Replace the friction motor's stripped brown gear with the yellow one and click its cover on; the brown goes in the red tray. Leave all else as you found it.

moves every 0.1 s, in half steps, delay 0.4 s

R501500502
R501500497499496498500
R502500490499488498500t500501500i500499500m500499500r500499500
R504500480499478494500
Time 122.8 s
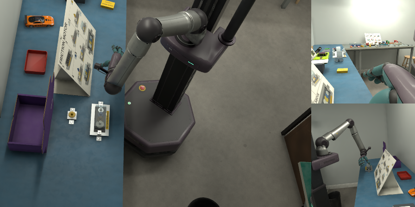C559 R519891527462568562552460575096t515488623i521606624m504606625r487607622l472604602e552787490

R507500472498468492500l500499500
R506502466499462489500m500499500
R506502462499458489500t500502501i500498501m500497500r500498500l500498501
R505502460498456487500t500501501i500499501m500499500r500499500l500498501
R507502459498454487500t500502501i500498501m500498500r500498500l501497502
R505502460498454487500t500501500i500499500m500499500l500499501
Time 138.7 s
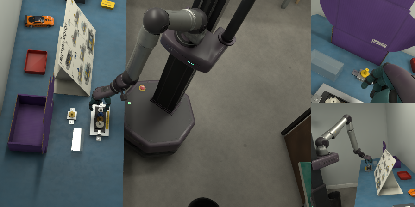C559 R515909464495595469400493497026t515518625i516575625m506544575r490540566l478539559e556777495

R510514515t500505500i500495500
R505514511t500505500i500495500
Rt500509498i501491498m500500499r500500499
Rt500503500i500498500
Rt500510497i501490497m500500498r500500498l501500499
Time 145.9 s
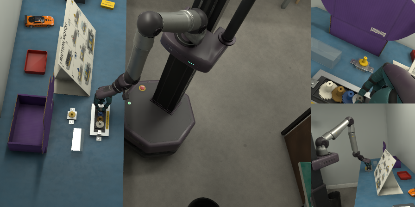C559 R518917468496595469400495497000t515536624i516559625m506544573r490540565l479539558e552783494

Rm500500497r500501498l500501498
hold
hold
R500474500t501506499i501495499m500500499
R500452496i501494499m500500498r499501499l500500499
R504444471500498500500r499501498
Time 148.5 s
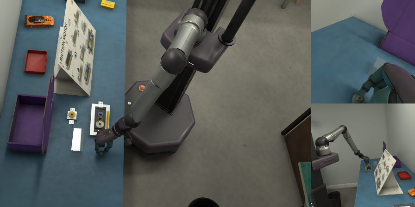C559 R523925416498595469401495489000t515537624i517558625m507545563r490543556l478542551e579800466

Rt501508497i501492497
Rt500503499i500497499
Rt500499500i500501500
Rt500497500i500503500
Rt500496500i500505500
hold
Rt500497500i500502500
hold
Rt500498500i499500500m500499504r500500503l500499501
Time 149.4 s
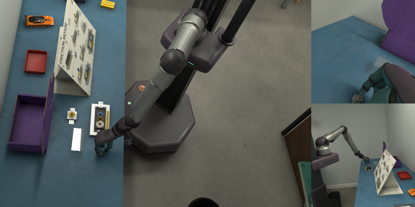C559 R523926416498595469401495489003t515535624i516560625m507545563r490543556l478542551e579800466

Rm500500506r500498506l500498505
Ri499501500m500499504r500499504l500498504
Rt500499500m500500507r500498506l501499506
R499494503
R499474503m499500505r500498503l500500504
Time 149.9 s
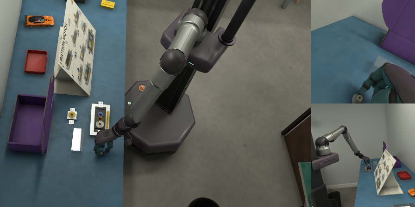C559 R523926416498595469401495489008t515531624i516563625m507544566r490543559l478541552e579800466

R500450504r500500502l500500502
R501426515r500500502
R499418529m500500501
R493436565500502500500
R491462597500504500500
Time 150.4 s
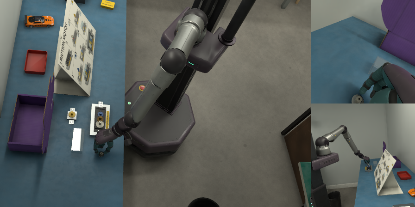C559 R523922416498595469401495489009t515530624i515564625m506544573r490540565l478539559e579797466

R491484620500506500500
R490492629500506500500
R491494630500506500500
R489496631499506498500
R490498629499506498500
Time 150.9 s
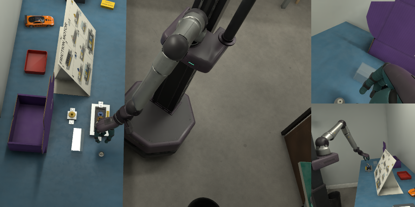C559 R522911429497595469401494491009t515530624i515564625m506543574r490540566l479539559e575784475

R491500622499506498500
R494508598
R496516571500504500500
R497516541
hold
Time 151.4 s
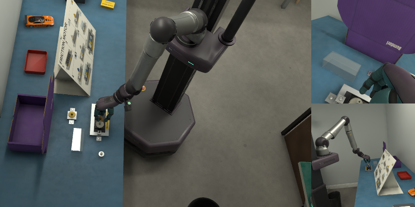C559 R519911458496595469400495496009t515530624i515564625m506543574r490540566l479539559e562778488

R500504509
hold
hold
hold
R498512496
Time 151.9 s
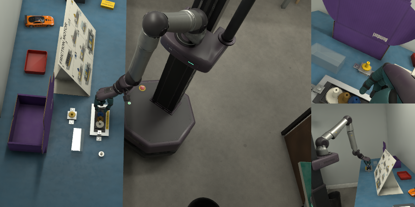C559 R519913465496595469400495498009t515530624i515564625m506543574r490540566l479539559e557780492

R496524491
R498528490
R500522496
R500512500
hold
hold
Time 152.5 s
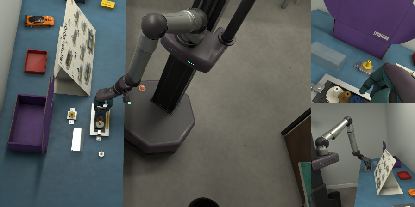C559 R518916464496595469400495498009t515530624i515564625m506543574r490540566l479539559e556783491

Rt500504500i500496500
hold
hold
Rt500503500i500496500
Rt500503500i501496500
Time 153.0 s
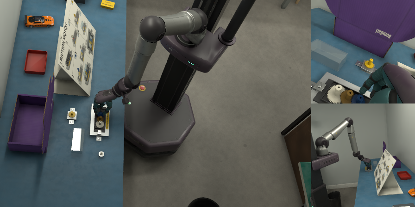C559 R518918463496595469400495498008t515530624i515564625m506543574r490540566l479539559e555784490

hold
Rt500501500i500499500
Rt500504498i500495498m500500499r500500499l500500499
Rt501509497i501491497m500500497r500500497l500500497
Rl501500497
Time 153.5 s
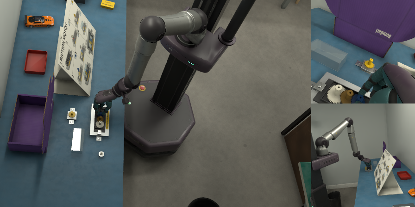C559 R518918463496595469400495498002t515535624i516559626m506544574r490540566l479539559e555784490

Rm500500497r500500497
Rm500500497r500500497l501501498
Ri501492497m500500497l500500498
Rm500500497r500500497l500500498
Rm500500497r500500497l500500498
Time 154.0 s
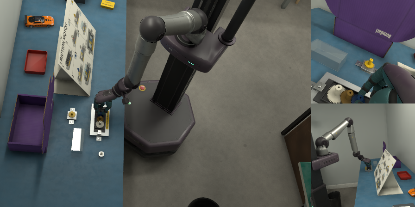C559 R518918463496595469400495498000t516535624i516557625m506544571r490540563l479539556e555784490

hold
Rm500500497r500501497l500501498
R501486502
R501464502m500500497l500501498
R502446490t500509498m500500497r499501499
R506440471500498500500
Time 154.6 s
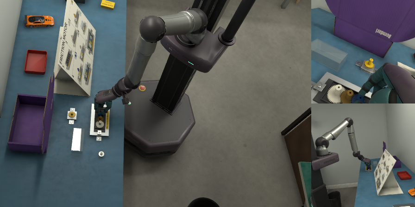C559 R518918463496595469400495498000t516535624i516557625m506544567r490540559l479540553e555784490

R509452440500496500500
R512472408500494500500t501509497m500501499r500501499l500501500
R516486384500492500500
R516494371500490500500
R517502372500490500500
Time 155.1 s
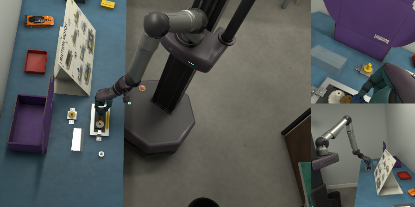C559 R518910461496595469400495497000t515535624i516557625m506544563r490542557l478541551e561776490

R517512381500492500500
R514530405500494500500
R510554438
R504570467
R501576488
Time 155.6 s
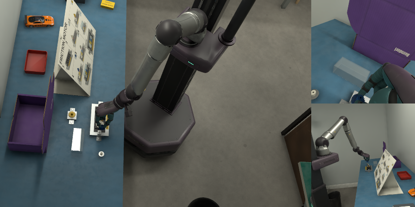C559 R521908437498595469401495491000t516536624i516557625m506545562r490542556l478542551e573780478

R501566497
R501548502
R501528502
hold
R499504503
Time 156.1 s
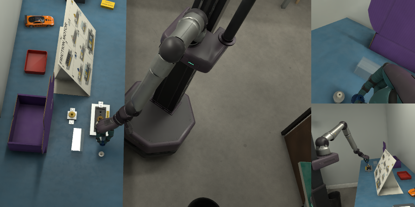C559 R523920426499595469401495489000t516536624i516557625m506545562r490542556l478542551e574793471

hold
hold
hold
Rt500506498i501494498
Rt500502499i500498499
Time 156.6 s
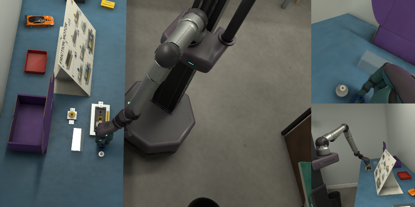C559 R523925426498595469401495489000t516536624i516557625m506545562r490542556l478542551e573796470

Rt500499500i500501500
R499498503t500497500i500503500
Rt500496500i499504500
hold
Rm500499503r500499502l500499502
Rt500498500i500502500m500499504r500499504l500499503
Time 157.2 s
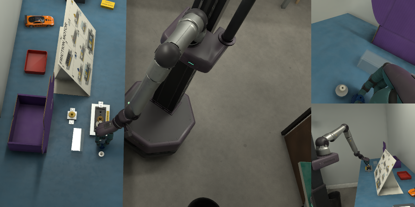C559 R523925426498595469401495489004t515534624i516560625m506545562r490542556l478542551e572796470

Rm500499508r500497505l501498506
Rm500501505r500499506l500499503
Rm500500503l501498504
Rm500500502r500501503l501499503
R501494502m500500502r500500502l501499503
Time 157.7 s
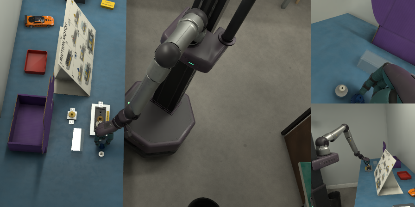C559 R523925426498595469401495489008t515530624i515564625m507544566r490541560l478541554e572796470

R501470502r500500502
R501444506m500500502l500500501
R497424526m500500502
R495422551500502500500
R490442587500506500500m500500502
